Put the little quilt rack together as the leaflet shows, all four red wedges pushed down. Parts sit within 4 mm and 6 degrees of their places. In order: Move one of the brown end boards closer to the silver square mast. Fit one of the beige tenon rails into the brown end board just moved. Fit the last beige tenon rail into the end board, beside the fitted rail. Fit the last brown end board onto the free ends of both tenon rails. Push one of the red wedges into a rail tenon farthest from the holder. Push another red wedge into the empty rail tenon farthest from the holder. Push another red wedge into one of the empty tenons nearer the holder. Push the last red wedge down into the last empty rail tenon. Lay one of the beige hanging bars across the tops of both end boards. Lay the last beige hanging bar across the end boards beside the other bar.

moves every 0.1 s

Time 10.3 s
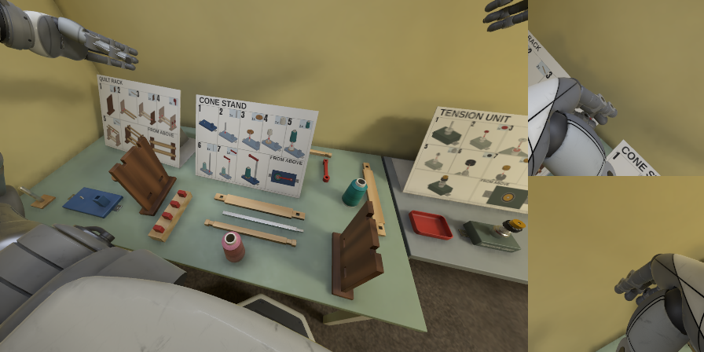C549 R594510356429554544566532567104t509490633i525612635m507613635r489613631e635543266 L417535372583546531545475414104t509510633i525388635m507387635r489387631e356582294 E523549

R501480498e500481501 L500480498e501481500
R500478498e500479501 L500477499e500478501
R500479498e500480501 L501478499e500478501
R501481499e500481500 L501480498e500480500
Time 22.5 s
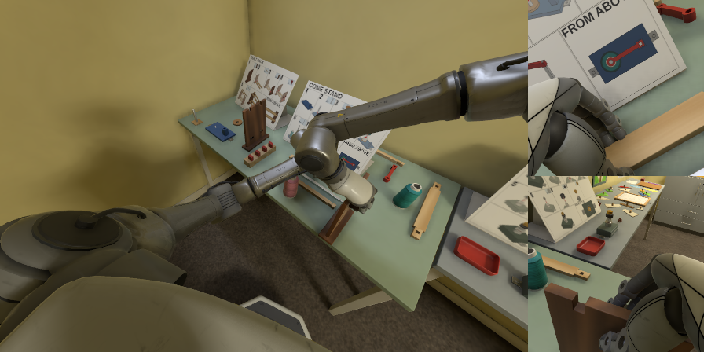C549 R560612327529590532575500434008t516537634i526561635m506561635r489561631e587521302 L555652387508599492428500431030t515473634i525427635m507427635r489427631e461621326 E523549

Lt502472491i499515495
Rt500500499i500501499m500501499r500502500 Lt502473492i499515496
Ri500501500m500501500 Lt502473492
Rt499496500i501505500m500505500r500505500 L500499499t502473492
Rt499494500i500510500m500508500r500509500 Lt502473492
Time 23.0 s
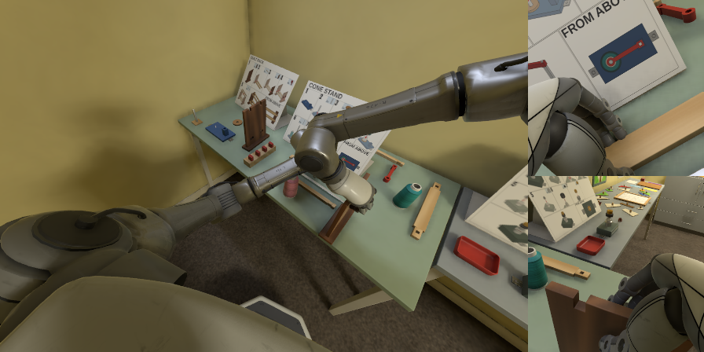C549 R559612327529590532575500434013t516535634i527564635m506564635r489564631e586521302 L555652387508599492428500431030t515474634i525427635m507427635r489427631e461621326 E523549

Ri498508500m500507500 Lt502473492i498514496
Rt500498500i498504500 Lt502474492
Lt502474492
Lt502474492
Lt502472492i498515496
R501499498 Lt502472491
Lt502472491
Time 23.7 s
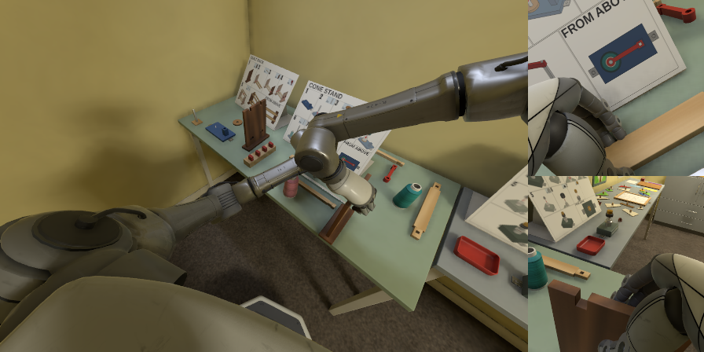C549 R560612327529590532575500434025t515530634i525571635m506571635r489571631e587521302 L555652387508599492428500431030t515473634i525427636m507427635r489427631e461621326 E523549

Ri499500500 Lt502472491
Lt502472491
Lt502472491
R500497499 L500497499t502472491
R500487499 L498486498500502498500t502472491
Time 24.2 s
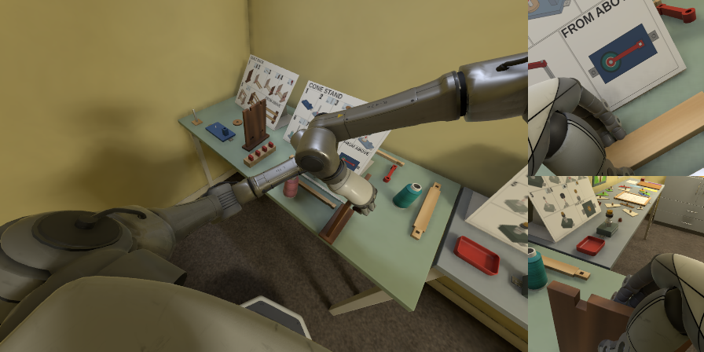C549 R560612327529590532575500434025t515530634i525572635m506571635r489571631e587521302 L555652387508599492428500431030t515473634i524427636m507427635r489427631e461621326 E523549

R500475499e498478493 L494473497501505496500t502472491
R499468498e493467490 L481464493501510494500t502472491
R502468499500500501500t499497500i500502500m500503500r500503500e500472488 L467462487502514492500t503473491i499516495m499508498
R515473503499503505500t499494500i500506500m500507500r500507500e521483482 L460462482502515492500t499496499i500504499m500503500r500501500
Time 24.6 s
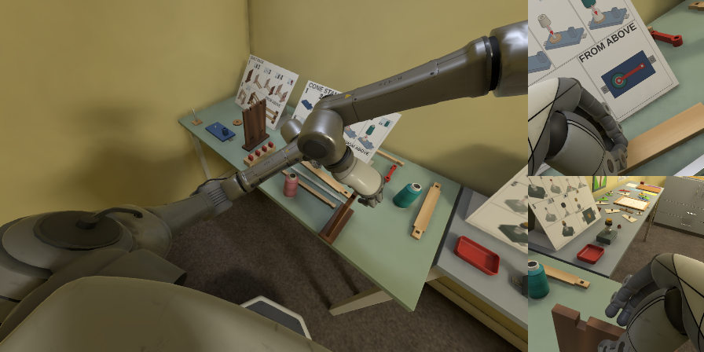C549 R560600327528590532575500434026t515530634i524572635m506571635r489572631e586509298 L548638384516598492420508441000t519450627i523439632m506434632r489430630e451621329 E523549

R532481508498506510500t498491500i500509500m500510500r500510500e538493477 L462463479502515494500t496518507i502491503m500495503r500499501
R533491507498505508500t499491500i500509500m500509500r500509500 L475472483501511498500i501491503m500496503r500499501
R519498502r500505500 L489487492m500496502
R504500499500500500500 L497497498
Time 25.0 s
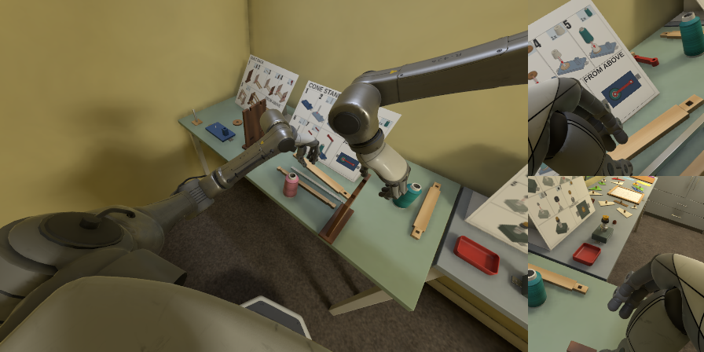C549 R570596330521594529571506430046t514520634i525582635m506582635r489583631e597507291 L537627378519598493413514453020t516467634i525431635m506431635r489430631e438620330 E523549

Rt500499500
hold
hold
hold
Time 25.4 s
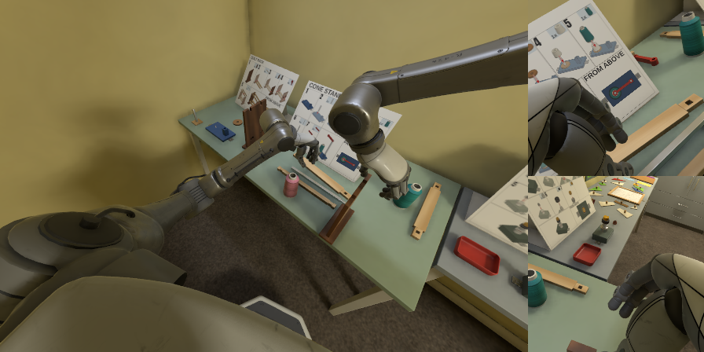C549 R570596330521593529571505430048t513519634i525583635m506583635r489583631e598507290 L537627378519598492412513454021t515468634i525431635m506430635r489430631e439620330 E523549

R515498506499499504500 L509507503501499501500t500503500i500497500m500497500r500498500
R530497512497498508500 L518516508502498502500t499506500i500493500m500494500r500494500
R546501514496498508500 L528524511502496504500t499509500i500491500m500491500r500491500
R553506513496498507500 L533527512501494505500t498510500i500490500m500490500r500490500
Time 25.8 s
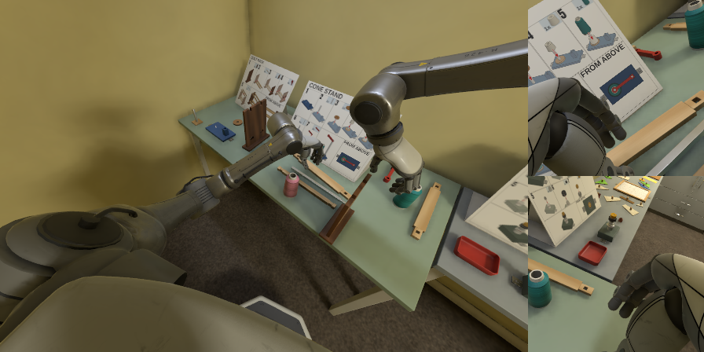C549 R581596334513596525572509431048t513519634i525583635m506583635r489583631e607509285 L544634382517598494414511451033t515474634i525424635m506425635r489424631e445620330 E523549

R556510511497499505500 L532525512500493506500r500493500
R555513508497499503500 L527520510498493506500
R554516506497499501500 L519516508497494505500
R553519506498499501500 L512513505497495504500
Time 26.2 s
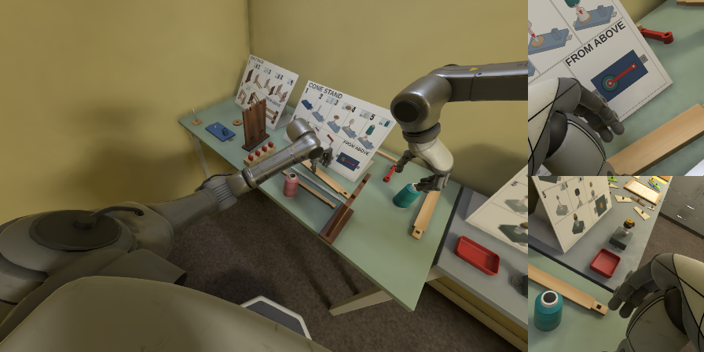C549 R601601338507598521572509431048t513519634i525583635m506583635r489583631e617515278 L554642386510599492417503444046t513481634i525418635m506418635r489417631e458618331 E523549

R552520507498500501500e512517495 L506507503
R551521507498500500500
R550522508498499499500
R549525508498500499500 L498499499500499500500
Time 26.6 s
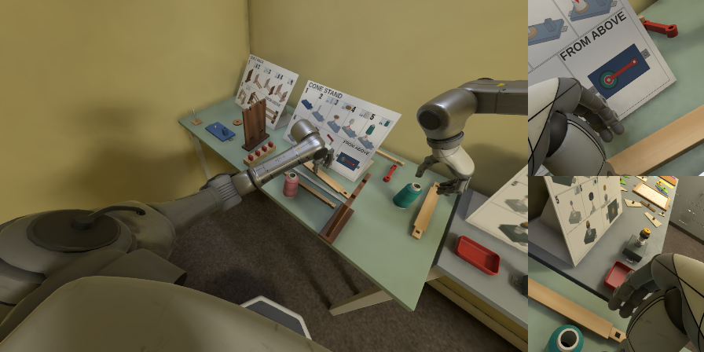C549 R626611341505599516573508432048t513519634i525583635m506583635r489583631e622522276 L556645387507599490419500441047t513481634i525418635m506418635r489417631e461617331 E523549

R548527509498500499500
R547529510 L499499499
R543533511498500498500
R539537511498500498500
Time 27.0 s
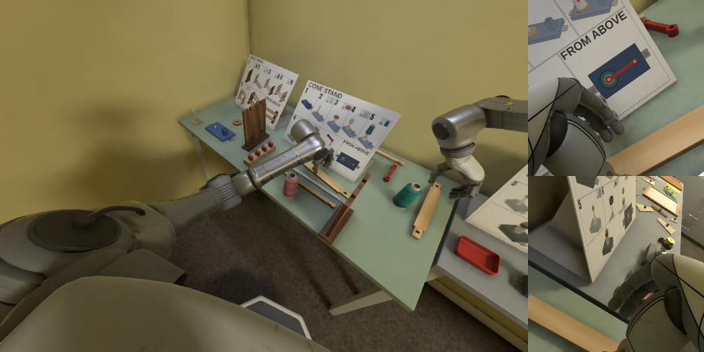C549 R646623346505599512572505431048t513519634i525583635m506583635r489583631e623534280 L556645387507599490420500440047t513481634i525418635m506418635r489417631e460617331 E523549

R530541509498500498500
R522542507499500497500
R512538505499500497500
R505531503
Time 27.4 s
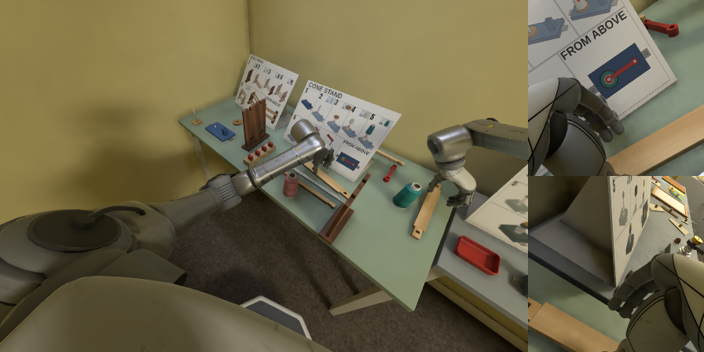C549 R657641349507599509572501431048t513519634i525583635m506583635r489583631e618551286 L556645387507599490420500441047t513481634i525418635m506418635r489417631e460617331 E523549

R500518501
hold
hold
hold
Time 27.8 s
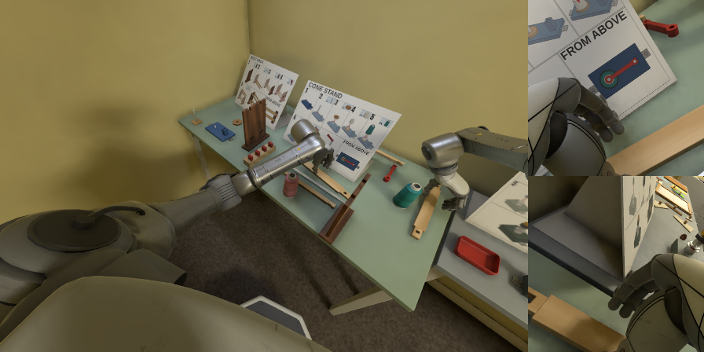C549 R657645349508599509572501431048t513519634i525583635m506583635r489583631e617555287 L556645387507599490420500441047t513481634i525418635m506418635r489417631e460617331 E523549

hold
R498499499
R497499499
R497498499
hold
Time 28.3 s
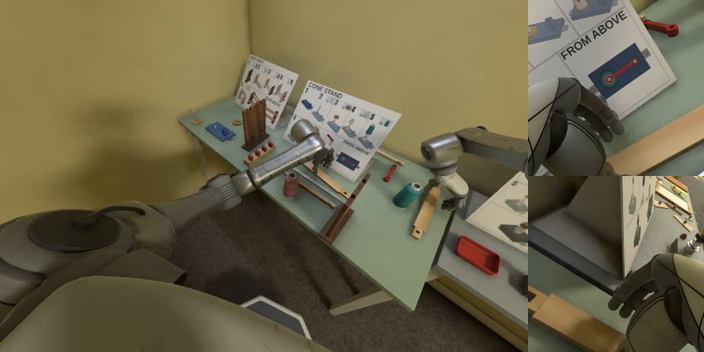C549 R657646349508599509572501431048t513519634i525583635m506583635r489583631e617555287 L556645387507599490420500441047t513481634i525418635m506418635r489417631e461617331 E523549

hold
hold
R498506499 L499506500
R498513499t500502500i500499500m500499500r500498500 L499513500t501496500i500502500m500502500r500502500
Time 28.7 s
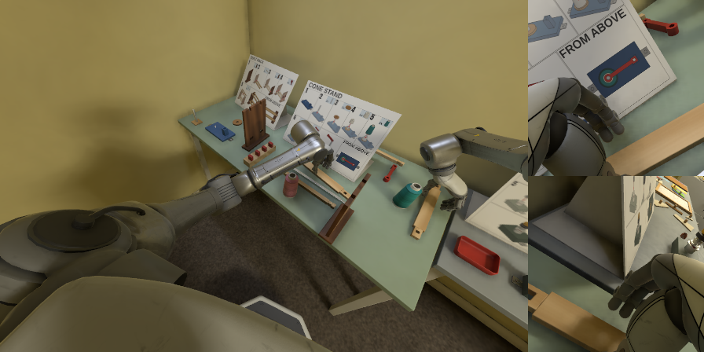C549 R657646349508599509572501431048t513519634i525583635m506583635r489583631e616556288 L556646387507599490420500441047t513481634i525418635m506418635r489417631e461617331 E523549

R498516500t501505500i500496500m500496500r500495500 L499517500t501493500i500505500m500505500r500505500
R499513500t501508500i500492500m500492500r500491500 L499514499t502490500i500508500m500508500r500508500
R498508499t502510500i500490500m500490500r500490500 L499508499t501495500i500510500m500510500r500510500
Rt500499500i500499500m500500501r500497500 Lt500497499i500501500m500501500r500505500
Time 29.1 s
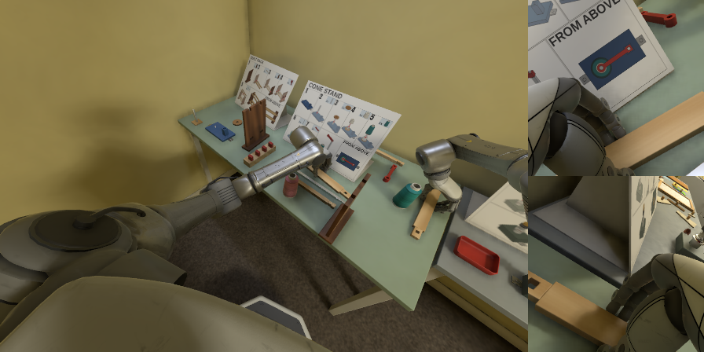C549 R657652350508599509572500431034t514526634i525576635m506576634r489575632e615561289 L556651387507599490420500441033t514474635i525425636m506424635r489425631e461619329 E523549

Rt500508498i500497499m500500501r500498499 Lt501485496i499506498m500502499
Rt502521494i499491497m500498499r500497499 Lt503471491i499511496m500503498r500503499
Rt503532490i499484496m500493499r500495499 Lt503467488i499515495m500506498r500505499
Rt502529491m500493499 Lt503469489
Rt502529490i499483495m500491498 Lt503469489i498517495m500508498
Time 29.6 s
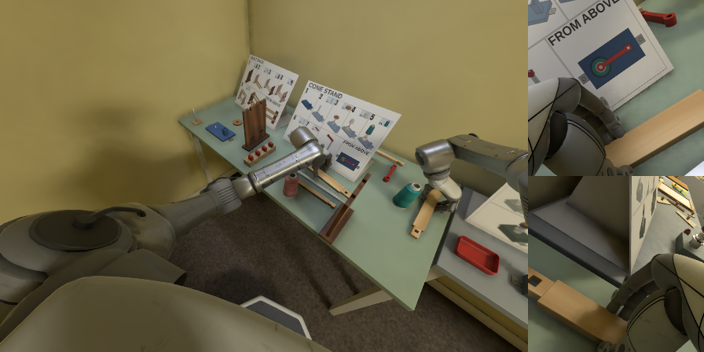C549 R657652350508599509572500431031t515528634i525575635m507575634r489575631e615561289 L556652387507599490420500441030t515471634i525425635m507425634r489425632e461619329 E523549

Rt502528490r500494498 Lt503469489
Rt502529490 Lt503469489r500506498
Rt502529490 Lt503469489
R498500499t502529490r500495499 L499499499t503469489
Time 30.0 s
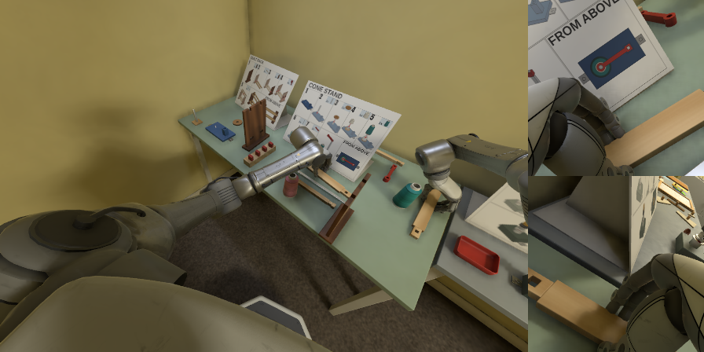C549 R657652350508599509572500431030t515528634i525575635m507575634r489574631e615561289 L556652387507599490420500441030t515471634i524425635m507425634r489426631e461619329 E523549

R497489499t502529490 L498487499500502499500t503469489r500505499
R496476497501499501500t502529490 L495474497500504497500t503469489
R494466491503494505500t502529490 L483463491500508494500t503469489
R489465483506487511500t502529490 L470459483500512492500t503469489
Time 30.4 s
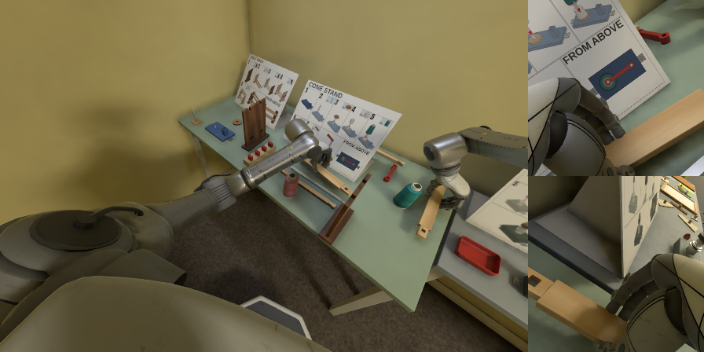C549 R655643347503599512576505435030t515528634i525575635m507575634r489575631e619552284 L552641384512599490415505447030t515471634i524425635m507425634r489425631e456618330 E523549

R484463476510480514500t502529490 L461460479501514494500t502469489
R480462470512476515500t502529490e540455438 L460462477501513496500t502469489
R478464465512474514500t502529490 L461463477500511499500t502469489
R476468463512474512500t502529490 L463462477500510501500t502469489i499517496
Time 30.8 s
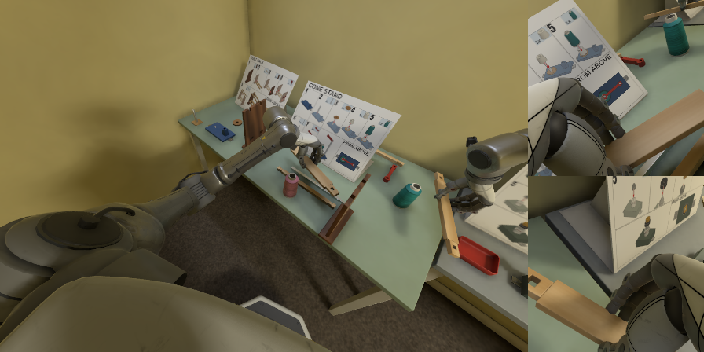C549 R647630338481595524589527463030t515528634i525575635m507575634r489575631e636533259 L538628377515598490408510461030t515471634i524425635m507425634r489425631e439618332 E523549

R474473462512472508500t502529490 L465461477500509503500t502469489
R471478461512471504500t502529490r500494498 L467459476499508505500t502469489
R466484461511471499500t502529490 L468458475499507506500t502469489i499517495
R462491462509471495500t502529490 L469458475499506506500t502469489
